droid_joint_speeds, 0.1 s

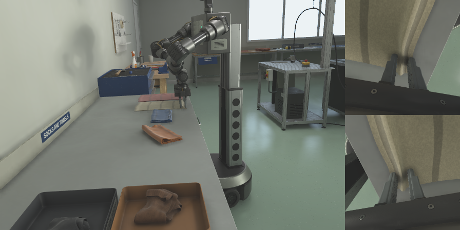R joints 70 -10 -124 105 -66 -27 129, 276 0 835, 1 0 -100, 97 -24 0, 20. L joints 69 26 -120 118 -62 -35 74, 320 193 836, 1 0 -100, -97 25 -1, 20. Torso joints 869. Base. Camera 809 2064 1321, -21 -94 -27, -97 23 -5

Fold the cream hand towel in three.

[0.02, 0.04, 0.02, -0.03, 0.03, 0.03, -0.08, 0.87, 0.01, 0.00, 0.02, -0.04, 0.01, 0.03, -0.04, 0.87, 0.000, 0.000, 0.000, 0.00]
